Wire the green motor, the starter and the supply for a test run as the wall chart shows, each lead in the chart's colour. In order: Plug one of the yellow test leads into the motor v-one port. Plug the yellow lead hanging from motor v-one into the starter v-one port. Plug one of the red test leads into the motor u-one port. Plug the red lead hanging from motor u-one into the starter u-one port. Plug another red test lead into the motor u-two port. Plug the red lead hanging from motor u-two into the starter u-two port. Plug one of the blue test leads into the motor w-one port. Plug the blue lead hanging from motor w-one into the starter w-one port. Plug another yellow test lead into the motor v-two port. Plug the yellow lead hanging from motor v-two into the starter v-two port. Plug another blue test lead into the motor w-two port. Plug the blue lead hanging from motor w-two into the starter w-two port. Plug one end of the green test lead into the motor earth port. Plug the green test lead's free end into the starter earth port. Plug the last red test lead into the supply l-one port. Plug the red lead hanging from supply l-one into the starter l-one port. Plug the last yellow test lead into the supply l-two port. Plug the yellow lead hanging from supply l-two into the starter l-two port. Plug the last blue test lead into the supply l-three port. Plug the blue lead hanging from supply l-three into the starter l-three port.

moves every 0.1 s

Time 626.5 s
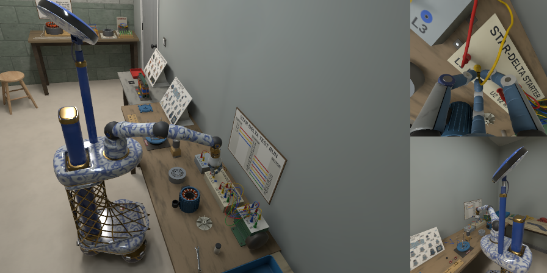C536 R553803564509599504567497426008t500488646i510506647m490506647e469719551

Rt500510495i487492492m513492492
Rt500501500i498499499m502499499
Rt500508496i489494494m510494494
Rt500516490i479488485m520489486
Rt500514492i482490487m517490488
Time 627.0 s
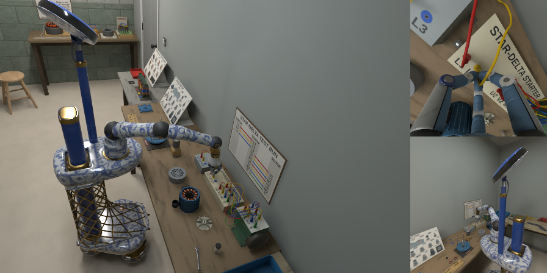C536 R553803564509599504567497426001t500490645i507504645m494503644e469719551

Rt500513493i483491488m516491489
R499499500i483491489m515492490
R497499500t500512493
R497502500i484492489m514492490
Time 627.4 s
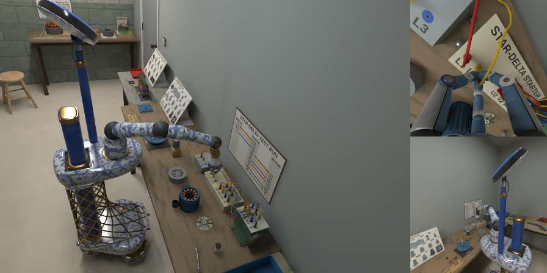C536 R553803564510599504567497426000t500491645i508504645m494503644e469718551

R499505500t500511494i484492490m514492491
R499508500t500512494i483491489m515492490
R499512500t500514492i481490487m517491488
R500515500t500515491i479489485m519489486
